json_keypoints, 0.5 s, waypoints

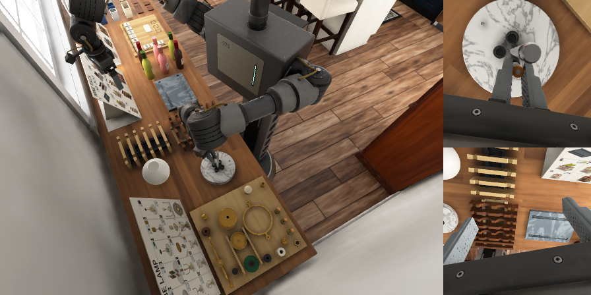R 483 -344 419, 0 0 -100, 0 -100 0, 110. L 350 68 104, -7 37 -93, 98 19 0, 13. Base. Camera 678 430 1079, -36 -33 -87, -69 72 0
{"right": {"points": [483.0, -344.3, 538.6, 483.0, -279.3, 418.6, 482.9, -409.3, 418.6]}, "left": {"points": [358.6, 23.4, 215.7, 366.7, 70.7, 104.5, 334.2, 64.5, 104.4]}, "base": [0.0, 0.0, 0.000]}

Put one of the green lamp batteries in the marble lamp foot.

{"right": {"points": [483.6, -344.2, 538.4, 483.5, -279.1, 418.5, 483.4, -409.1, 418.4]}, "left": {"points": [359.0, 23.8, 203.9, 360.3, 69.5, 92.5, 340.6, 65.7, 92.5]}}
